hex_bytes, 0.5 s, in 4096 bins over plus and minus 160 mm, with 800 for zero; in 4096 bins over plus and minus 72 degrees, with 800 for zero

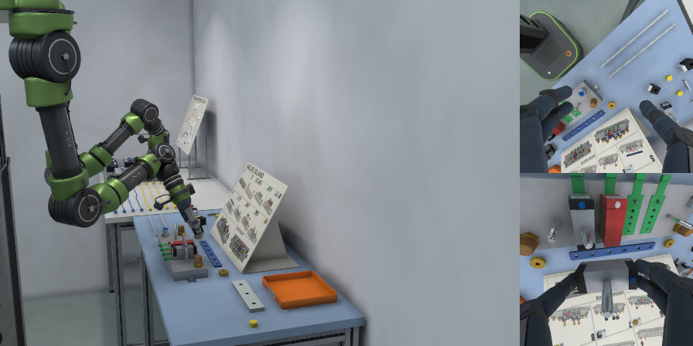R -210 519 1688, 29 88 37, -42 -23 88, 68, tips 0 -43 145, 12 43 146, -12 43 146. L -361 411 1972, 0 100 0, 47 0 88, 87, tips 0 53 146, 12 -51 147, -12 -51 147. Base. Camera 1453, 0 21 98, 100 0 0

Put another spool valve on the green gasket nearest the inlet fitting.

836B8E8BD7C79DA2C39358008008008008008008008008008038038018008008004F0800800800800800800800800800800800800
